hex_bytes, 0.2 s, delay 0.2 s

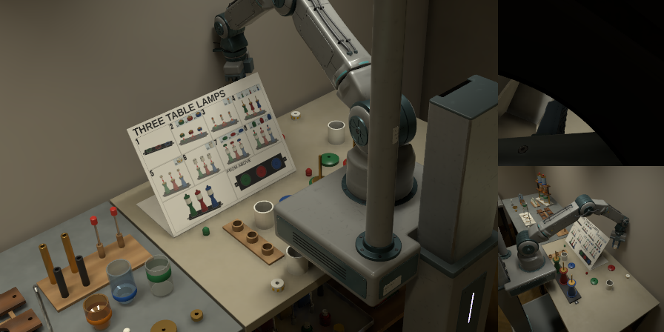R -90 956 1729, 8 100 -3, 26 1 96, 29. Base. Camera 1899, -4 57 82, 100 7 0

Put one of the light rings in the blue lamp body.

5E68D076880C8088E1D46800800800
